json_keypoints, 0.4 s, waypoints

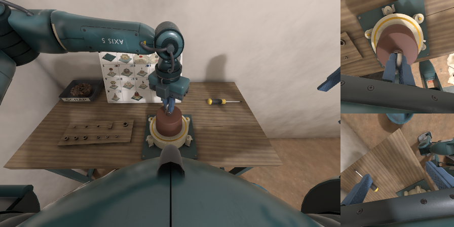R 309 -389 296, 1 2 -100, -94 35 -1, 110. L 394 6 185, -1 0 -100, -49 -87 0, 9. Base. Head 0 50. Camera 106 0 493, 64 0 -77, 0 -100 0
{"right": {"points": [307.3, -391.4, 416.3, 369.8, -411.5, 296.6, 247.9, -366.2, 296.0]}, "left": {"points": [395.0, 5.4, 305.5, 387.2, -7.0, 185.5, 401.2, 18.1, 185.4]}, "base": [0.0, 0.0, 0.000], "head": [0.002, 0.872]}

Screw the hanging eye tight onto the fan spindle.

{"right": {"points": [307.8, -391.7, 414.5, 370.2, -411.5, 294.8, 248.2, -366.5, 294.4]}, "left": {"points": [395.9, 5.1, 295.0, 390.5, -3.3, 175.0, 400.2, 14.1, 175.0]}, "base": [0.1, -0.2, 0.000]}
